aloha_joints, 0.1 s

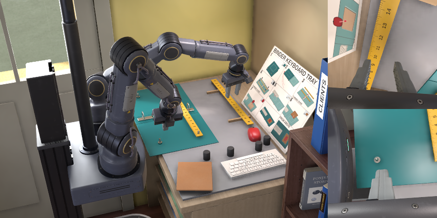R joints -37 13 -16 137 23 30 91, 274 -37 120, -1 47 -88, 100 0 -1, 0. L joints -22 68 -37 45 0 77 -74, 648 178 88, -2 24 -97, -98 -19 -2, 39. Torso joints 479. Base. Camera -74 -1531 1111, 19 84 -51, 96 -26 -6
[-0.385, 1.191, -0.642, 0.777, 0.000, 1.343, -1.289, 0.36, -0.638, 0.220, -0.280, 2.395, 0.402, 0.523, 1.586, 0.00, 0.479, 0.000, 0.000, 0.000]

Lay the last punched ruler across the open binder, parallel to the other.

[-0.366, 1.215, -0.613, 0.720, -0.023, 1.353, -1.402, 0.36, -0.637, 0.220, -0.280, 2.395, 0.402, 0.524, 1.586, 0.00, 0.479, 0.000, 0.000, 0.000]
